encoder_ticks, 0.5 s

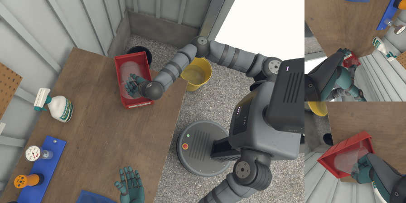R joints 90 9 -84 79 -127 98 102, 568 -63 168, 79 -52 -31, -20 26 -94, 0, tips 16 40 124, 21 55 124, 4 53 126, -13 57 120, -28 63 109. L joints 30 47 26 93 95 -99 143, 475 316 279, 63 -75 20, -9 19 98, 96, tips 15 36 107, 21 -129 107, 4 -131 108, -12 -131 104, -31 -125 83. Torso joints 767. Camera 383 260 1021, 8 -27 -96, -95 -30 1
3069,2154,1088,2942,606,3160,3212,0,16,40,124,21,55,124,4,53,126,-13,57,120,-28,63,109,2390,2586,2339,3104,3131,918,3674,96,15,36,107,21,-129,107,4,-131,108,-12,-131,104,-31,-125,83,767

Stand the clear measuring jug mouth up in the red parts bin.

3092,2228,1236,2921,728,3148,3233,0,18,66,111,20,41,119,5,42,120,-13,55,120,-28,61,109,2390,2586,2339,3104,3131,918,3674,96,15,36,106,21,-129,107,4,-131,108,-12,-131,104,-31,-126,84,767
